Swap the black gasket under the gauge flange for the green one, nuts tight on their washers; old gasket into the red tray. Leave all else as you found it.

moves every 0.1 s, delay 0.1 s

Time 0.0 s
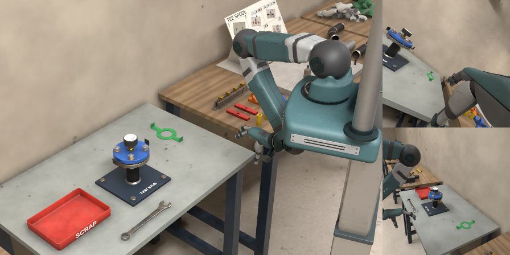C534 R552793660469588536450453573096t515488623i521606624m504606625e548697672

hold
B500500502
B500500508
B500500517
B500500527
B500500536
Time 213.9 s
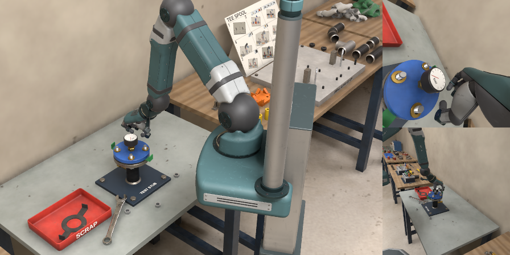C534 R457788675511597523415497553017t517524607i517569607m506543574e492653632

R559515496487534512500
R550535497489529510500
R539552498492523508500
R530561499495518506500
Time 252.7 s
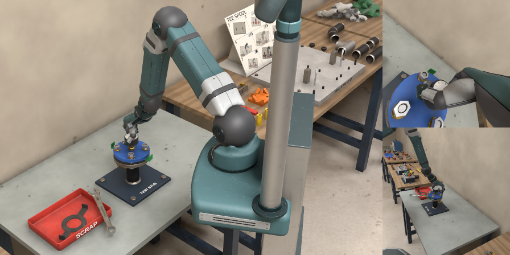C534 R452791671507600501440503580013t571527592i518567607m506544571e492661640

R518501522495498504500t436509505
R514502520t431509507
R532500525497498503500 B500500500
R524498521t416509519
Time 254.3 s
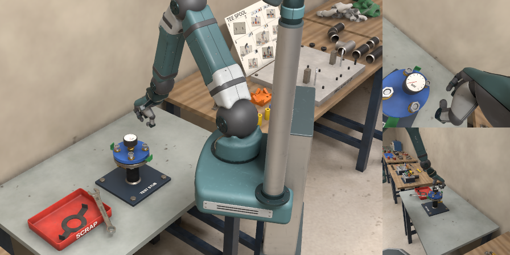C534 R462777677507600500438504579014t517526607i517568608m506544574e501645630

R507499503
hold
hold
hold
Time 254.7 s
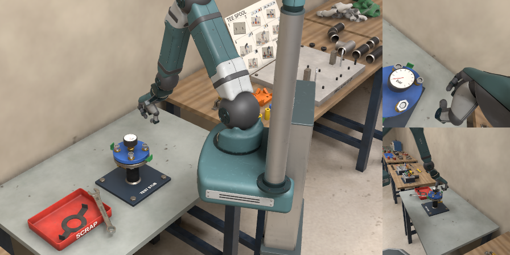C534 R465777680506600499438505579014t517526607i517568608m506544574e503643629

hold
hold
hold
hold
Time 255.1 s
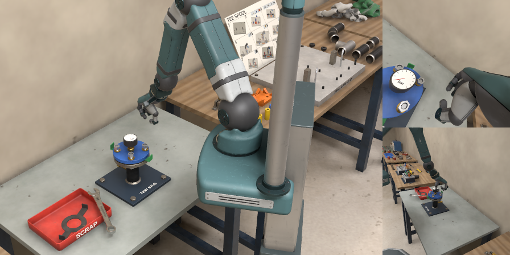C534 R464777681506600499438505579014t517526607i517568608m506544574e503643629

hold
R500500501
R500500499
R499498495
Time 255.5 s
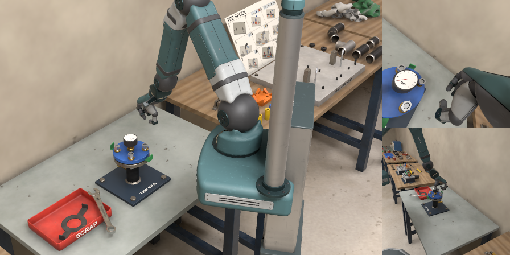C534 R464777680506600499438505578014t517526607i517568608m506544574e502643629

R499499496500500500500
hold
hold
hold
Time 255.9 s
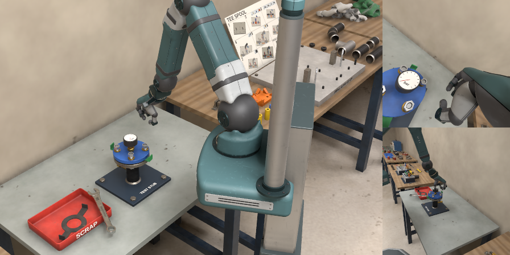C534 R464777678506600499438505578014t517526607i517568608m506544574e502643628

R493501497503495499500
R487504496505490498500
R484506495506488498500
R485505494506489498500
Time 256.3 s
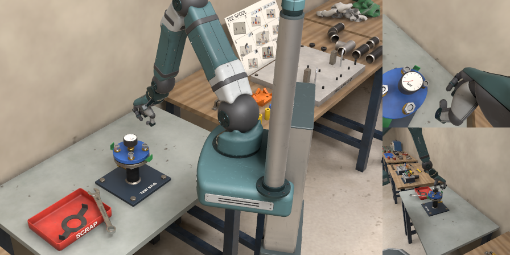C534 R460778678508600504432503573014t517526607i517568608m506544574e501643628

R490503495504493499500
R496501498502497500500
hold
R500500500
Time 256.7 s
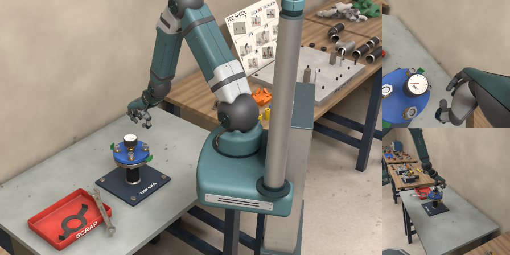C534 R457779676508599509426500567014t517526607i517568608m506544574e498645628

hold
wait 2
R500501502
R500501504
hold
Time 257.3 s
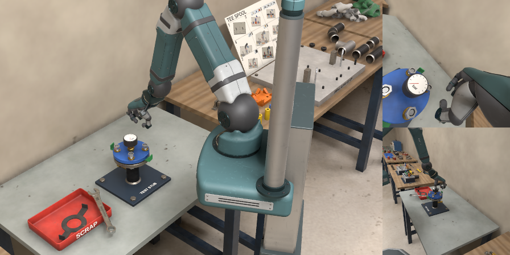C534 R457779677508599509426500567014t517526607i517568608m506544574e498645628

hold
R501500500500500500500
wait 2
Rt501497504i500504506m500500505
Rt501488513i500515515m499501521
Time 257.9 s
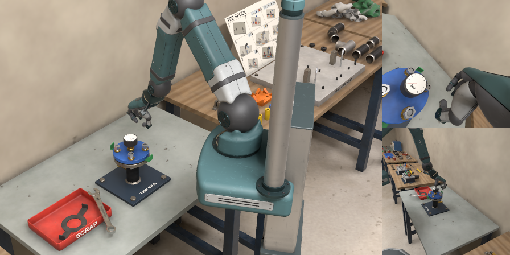C534 R457779678509599509426500567014t517526607i517568608m506544574e498645629

Rt502476517i501529516m498522542
Rt501467512i503532509m498555545
Rt500472505i504522502m499554531
Rt497484500m500542511
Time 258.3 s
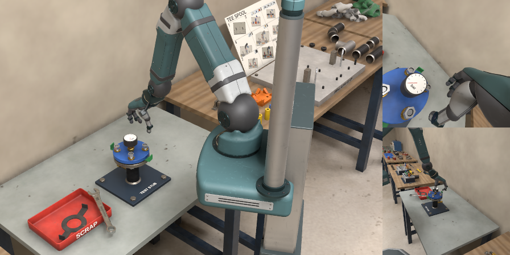C534 R457779678509599509426500567073t519499624i518600625m504575622e498645629

Rt496494499i502503500m500520501
Rm500510499
R500502499t499505501i501493501m500497499
R498511497500499500500t500504501i500495501m500496499
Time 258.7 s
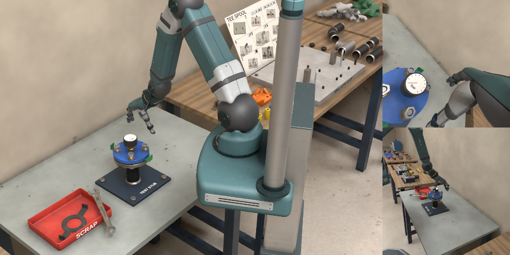C534 R457779678509599509426500567096t515488623i521605625m504605626e498645629

R496521495t500507501i500496500m500495500
R495527495500498500500i500501499m500496500
R493526491i500503498
R481516474497499503500i500504498
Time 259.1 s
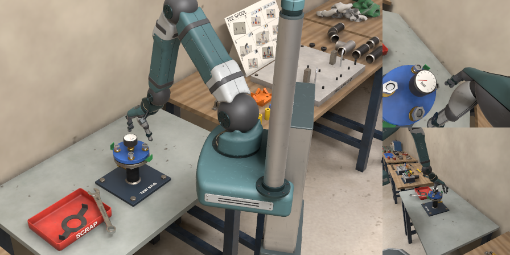C534 R456788676509599509425500566086t515496625i521595627m504599625e494650632

R467506455493500506500
R456501445491500508500
R453500448491501508500t521510506i500506499m500498501
R475500460494501505500t506511502i500504499m500497500
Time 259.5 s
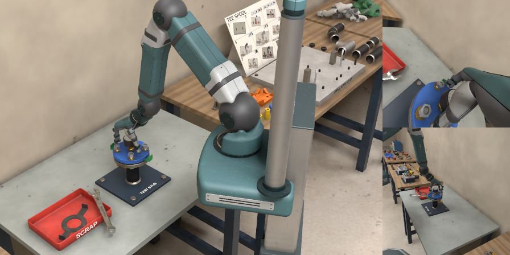C534 R442790658501600501424500565088t508493623i521595627m504597625e486653627

R502497477t513515504i500502499m500497500
R526498507503501499500t504512502i500498501m500497500
R538498536507501495500t501496499i500499499m500502500
R547500552508501492500i500499499m498497500
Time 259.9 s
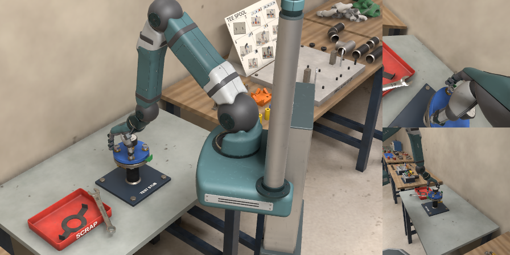C534 R443790653499600500424499564082t516503625i521598626m508603625e484652623

R549500556508501492500t499494499m497496500
R526501544506500495500m499499500
R502503527502501498500t500499500m497494501
R480502496497501502500m499499500
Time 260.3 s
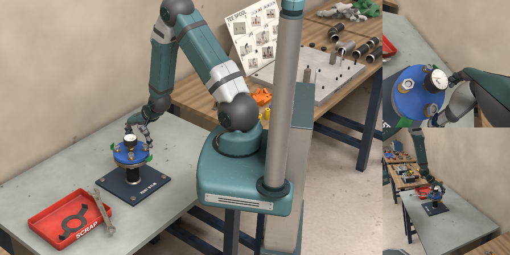C534 R456790672508599509424500565087t515496624i521598625m504597625e492652632

R466500466493500506500
R455499449492500508500m499500500
R453499450492501508500t512508503
R477500461494501505500t503502501
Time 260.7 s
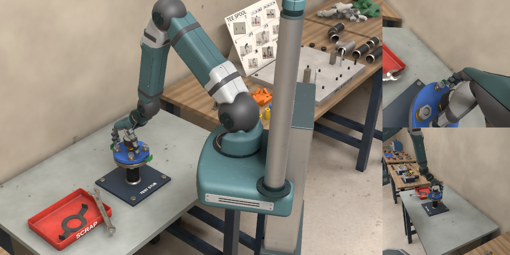C534 R442790658501600501424500565088t509494623i521597625m504597625e486653627

R502497477t516507503
R525499507502501498500t505504501
R537499535507500494500t500501500
R547500552509500492500
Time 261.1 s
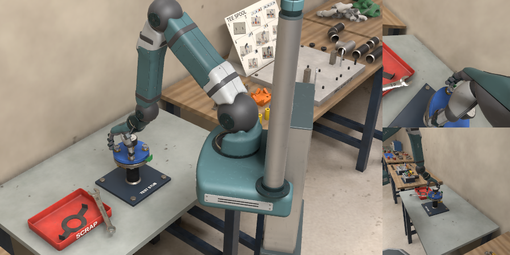C534 R443790654499600500424500565088t517497625i522598625m506603625e484652623

R548501553509501492500m499496500
R525501543506501495500m500499500
R501503526m498493500
R479502496497500502500i499496501
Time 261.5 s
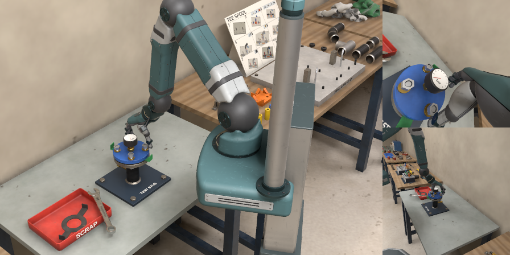C534 R456790672508599509424500565086t515497624i521599625m504598625e492652632

R466501466493500506500i500499500
R455499449492500508500m500501500
R453499450492501508500t514509503
R477499461494501505500t503503501
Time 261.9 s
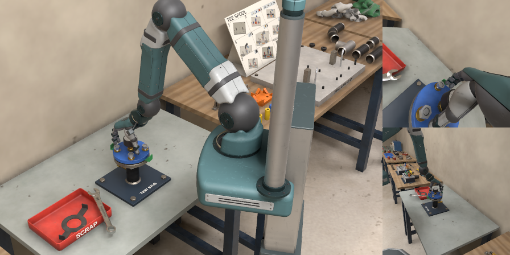C534 R442790658501600501424500565087t508494623i521597625m504597625e486653627

R502497477t516507503
R525499507502501498500
R538499535507500494500t501501500
R547500552509500492500t499499500m498495501
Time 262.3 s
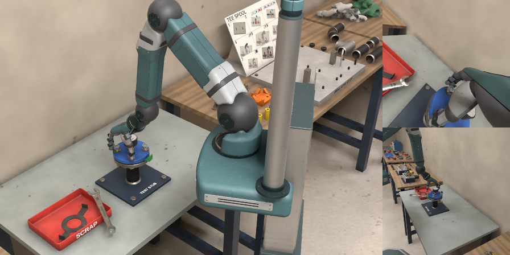C534 R443790654499600500424499565087t516498624i522598625m506603624e484652624

R548501553508501492500
R525501543506501495500
R501503526502501498500
R479502496497501502500i499496501
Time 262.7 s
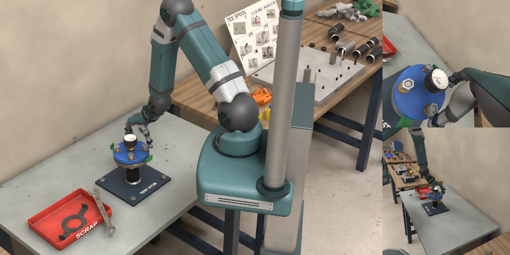C534 R456790672508599509424500565086t515496624i522598625m504598626e492652632

R466501465493500505500i500499500
R455500449492500508500t509503501
R452499452492501508500t515509503
R469501469494501505500t504503501
